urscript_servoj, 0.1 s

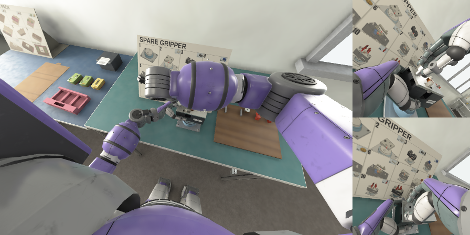R joints 81 2 -93 104 39 -114 123, 379 78 992, 1 0 -100, 89 -46 0, 23, tips 15 28 124, 24 65 125, 6 67 125, -10 44 56. L joints 2 15 -6 96 97 -47 -5, 379 47 920, -3 -98 -19, -100 4 0, 50, tips 16 -14 125, 22 -78 125, 5 -79 125, -12 -79 122. Torso joints 524. Base. Head 15 61. Camera 85 17 1402, 47 13 -87, 26 -97 0
servoj([1.4142, 0.0374, -1.6195, 1.8142, 0.6786, -1.9863, 2.1395]) # right
rq_move(194) # right
set_thumb([0.015, 0.028, 0.124]) # right
set_index([0.024, 0.065, 0.125]) # right
set_middle([0.006, 0.067, 0.125]) # right
set_ring([-0.010, 0.044, 0.056]) # right
servoj([0.0338, 0.2631, -0.0964, 1.6735, 1.6842, -0.8284, -0.0947]) # left
rq_move(122) # left
set_thumb([0.016, -0.014, 0.125]) # left
set_index([0.022, -0.078, 0.125]) # left
set_middle([0.005, -0.079, 0.125]) # left
set_ring([-0.012, -0.079, 0.122]) # left
set_torso([0.524])
set_base([0.000, 0.000, 0.0000])
set_head([0.2615, 1.0653])

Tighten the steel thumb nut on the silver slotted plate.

servoj([1.5079, 0.1464, -1.7122, 1.9507, 0.6611, -1.7414, 1.9241]) # right
rq_move(195) # right
set_thumb([0.015, 0.029, 0.124]) # right
set_middle([0.006, 0.066, 0.125]) # right
set_ring([-0.010, 0.044, 0.055]) # right
servoj([0.0332, 0.2621, -0.0981, 1.6714, 1.6807, -0.8265, -0.0951]) # left
rq_move(161) # left
set_thumb([0.016, -0.051, 0.114]) # left
set_index([0.020, -0.057, 0.121]) # left
set_middle([0.004, -0.068, 0.123]) # left
set_ring([-0.012, -0.074, 0.121]) # left
